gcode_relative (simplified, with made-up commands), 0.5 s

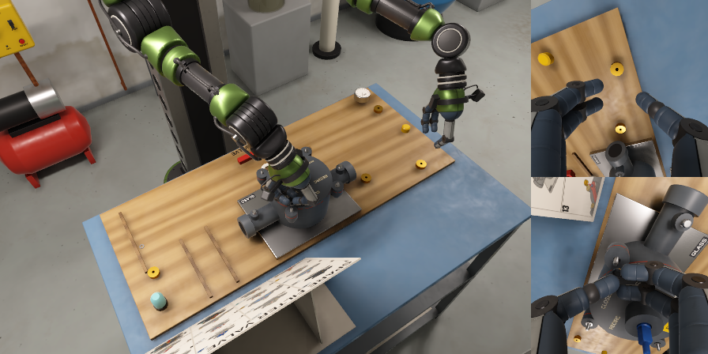R 642 -54 152, 4 7 -100, -89 -45 -7, 0, tips 0 -9 130, 12 10 130, -12 4 130. L 663 359 146, 0 0 -100, 91 -41 0, 36, tips 0 27 146, 12 -26 146, -12 -25 146. Base. Camera 1060 -338 903, -54 28 -79, 52 86 -5

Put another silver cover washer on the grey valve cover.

T1 G91 G1 X5.3 Y-4.5 Z-5.6 A0.5 B0.0 C0.1 S0.0
T2 G91 G1 X0.0 Y0.0 Z0.0 A0.0 B0.0 C0.0 S36.1
